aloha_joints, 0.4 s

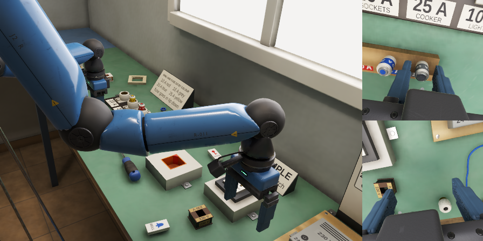R joints 30 19 81 0 -100 -30, 487 -450 121, 0 0 -100, 0 -100 0, 94. L joints 9 -3 95 0 -92 -9, 412 268 46, 0 0 -100, 0 -100 0, 38. Torso joints 845. Base. Camera 73 -800 635, 48 72 -50, 84 -53 4
[0.156, -0.053, 1.660, 0.001, -1.609, -0.159, 0.40, 0.523, 0.324, 1.418, -0.001, -1.742, -0.523, 1.00, 0.845, 0.000, 0.000, 0.000]

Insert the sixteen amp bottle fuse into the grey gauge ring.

[0.156, -0.053, 1.662, 0.001, -1.611, -0.165, 0.02, 0.523, 0.324, 1.418, -0.001, -1.742, -0.523, 1.00, 0.845, 0.000, 0.000, 0.000]
